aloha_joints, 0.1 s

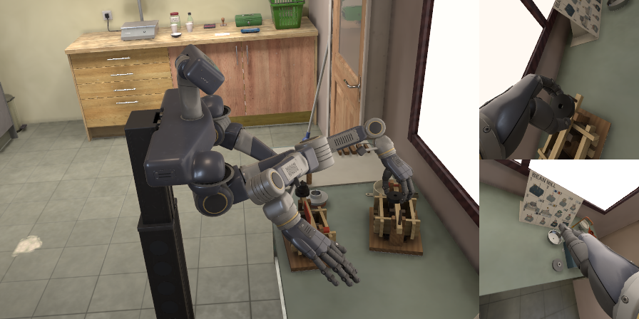R joints -9 103 65 122 -78 -99 -79, 318 -440 1143, -1 2 -100, 85 -53 -2, 28, tips 56 104 74, 27 141 100, 4 153 102, -18 144 97, -40 121 87. L joints -18 70 25 43 4 -85 -49, 676 22 1019, 0 0 -100, -60 80 0, 48, tips 15 -15 124, 24 -78 125, 6 -78 125, -10 -42 56, -22 -42 51. Torso joints 611. Base. Camera 163 -1288 1908, 0 88 -48, 100 -4 -7
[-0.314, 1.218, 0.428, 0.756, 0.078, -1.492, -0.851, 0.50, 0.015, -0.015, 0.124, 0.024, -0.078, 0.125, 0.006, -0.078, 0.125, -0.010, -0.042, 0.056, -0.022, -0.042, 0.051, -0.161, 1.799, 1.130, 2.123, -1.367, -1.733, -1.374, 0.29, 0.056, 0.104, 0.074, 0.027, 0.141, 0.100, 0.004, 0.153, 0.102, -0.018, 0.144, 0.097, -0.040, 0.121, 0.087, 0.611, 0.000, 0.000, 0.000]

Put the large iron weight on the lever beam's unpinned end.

[-0.360, 1.221, 0.409, 0.721, 0.024, -1.388, -0.714, 0.34, 0.017, -0.040, 0.119, 0.023, -0.065, 0.124, 0.006, -0.066, 0.122, -0.010, -0.042, 0.057, -0.021, -0.042, 0.051, -0.161, 1.799, 1.129, 2.124, -1.368, -1.733, -1.374, 0.29, 0.056, 0.104, 0.074, 0.027, 0.144, 0.096, 0.005, 0.153, 0.102, -0.018, 0.144, 0.097, -0.040, 0.123, 0.084, 0.611, 0.000, 0.000, 0.000]
